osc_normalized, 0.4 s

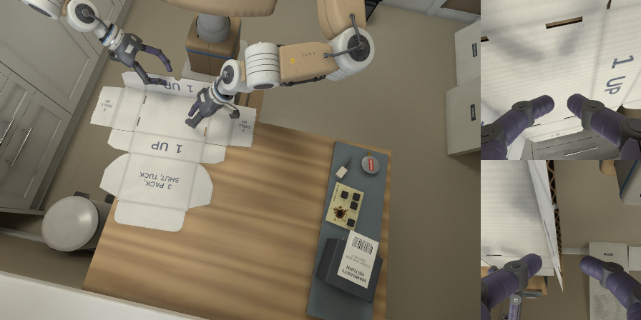R 295 -75 899, 1 67 -74, -100 0 -1, 33, tips 0 -25 146, 0 25 146. L 409 32 886, 15 -57 -81, 98 1 18, 11, tips 0 14 146, 0 -14 147. Base. Camera 703 215 1547, -28 -2 -96, -21 98 5

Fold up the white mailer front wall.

[-0.044, -0.069, 0.103, 0.000, 0.000, 0.000, 0.47, 0.000, 0.000, 0.000, 0.000, 0.000, 0.000, 0.000, -0.001, 0.000, 0.000, 0.000, 0.000, 0.82, 0.000, 0.000, 0.000, 0.000, 0.000, 0.000, 0.000, 0.000, 0.000]
